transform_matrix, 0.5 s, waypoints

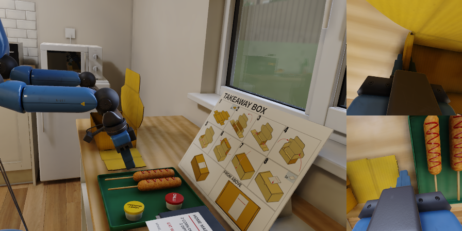R 564 -292 25, 34 0 -94, 0 -100 0, 0. L 571 150 26, 45 0 -89, 1 -100 0, 14. Base. Camera 373 -1097 417, 37 89 -26, 93 -36 7
right matrix: 0.940 -0.002 0.341 0.564 -0.004 -1.000 0.003 -0.292 0.341 -0.004 -0.940 0.025; gripper: 0.000
left matrix: 0.891 0.007 0.455 0.571 0.006 -1.000 0.004 0.150 0.455 -0.001 -0.891 0.026; gripper: 0.014
base: 0.000 0.000 0.000

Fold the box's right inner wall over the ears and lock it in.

right matrix: 0.940 0.008 0.341 0.573 0.010 -1.000 -0.003 -0.286 0.341 0.006 -0.940 0.013
left matrix: 0.884 0.002 0.468 0.569 0.001 -1.000 0.002 0.151 0.468 -0.001 -0.884 0.014; gripper: 0.009
